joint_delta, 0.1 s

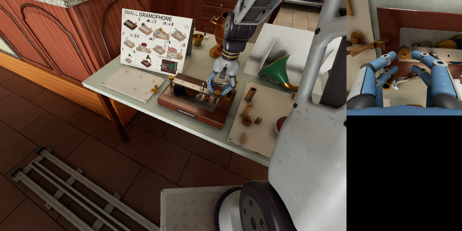R joints 4 26 116 1 39 -70, 788 -34 114, -1 1 -100, 42 91 1, 32, tips 18 -24 147, 18 23 146, -18 23 146, -18 -23 146. Torso joints 339. Base. Head -3 53. Camera 310 187 554, 61 -3 -79, -4 -100 0

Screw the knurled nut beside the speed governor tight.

R498501500496499493498t500501500i500500500m500501500r500499500 B500500500
